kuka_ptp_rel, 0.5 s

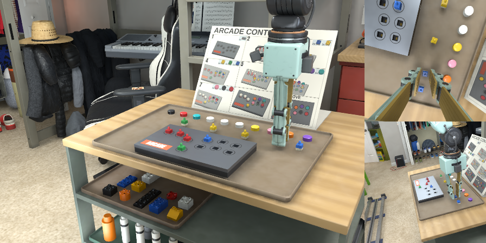R joints 1 56 91 0 32 -97, 886 -12 38, 0 0 -100, 99 11 0, 25. Torso joints 150. Camera 35 -286 418, 77 53 -36, 55 -83 -4

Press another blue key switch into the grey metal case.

PTP_REL {A1 0.00, A2 -0.47, A3 0.12, A4 0.00, A5 0.32, A6 0.00}
GRIP(0.0)
